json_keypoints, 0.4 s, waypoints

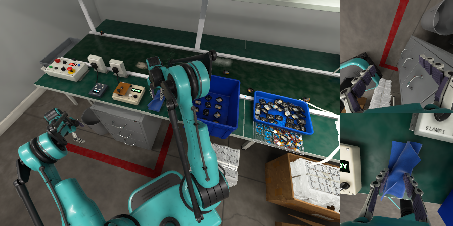R 614 -257 787, -1 0 -100, -73 -69 0, 45. L 707 280 596, -3 -14 -99, 98 -18 0, 116. Camera 38 -34 1524, 48 -26 -84, -48 -88 0
{"right": {"points": [614.7, -256.9, 907.2, 637.5, -234.7, 787.1, 590.6, -278.9, 787.3]}, "left": {"points": [710.1, 296.9, 714.8, 773.6, 268.0, 595.9, 639.9, 292.7, 596.1]}}

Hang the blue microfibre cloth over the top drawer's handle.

{"right": {"points": [613.3, -256.0, 912.9, 636.9, -232.5, 792.8, 588.1, -279.3, 793.1]}, "left": {"points": [710.2, 296.8, 714.7, 773.7, 267.9, 595.8, 640.0, 292.6, 596.0]}}
